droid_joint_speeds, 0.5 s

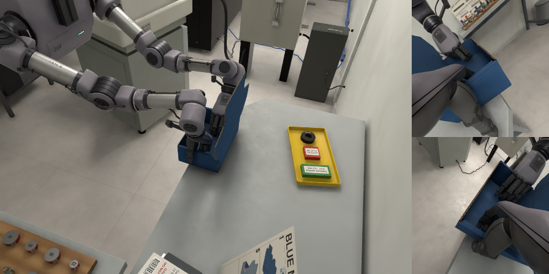R joints 55 -15 44 8 -98 -77, 631 -94 837, 0 -35 -94, -2 94 -35, 30, tips 15 25 124, 22 69 125, 5 71 124, -12 42 58, -27 39 54. L joints 51 -3 49 37 -95 -81, 635 126 815, 1 -4 -100, -2 100 -4, 96, tips 15 12 123, 26 -105 124, 5 -106 125, -16 -106 122, -40 -102 103. Torso joints 390. Base. Camera 982 -754 1695, -29 64 -71, 91 42 1

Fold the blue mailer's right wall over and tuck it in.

[0.05, -0.09, -0.20, -0.29, 0.10, 0.05, 0.60, -0.002, 0.004, 0.002, 0.000, 0.005, 0.001, 0.000, 0.002, 0.002, 0.000, -0.003, 0.007, 0.001, -0.002, 0.007, 0.00, 0.00, 0.00, 0.00, 0.00, 0.00, 0.00, 0.000, 0.000, 0.000, 0.000, 0.000, 0.000, 0.000, 0.000, 0.000, 0.000, 0.000, 0.000, 0.000, 0.000, 0.000, 0.000, 0.000, 0.000, 0.000]
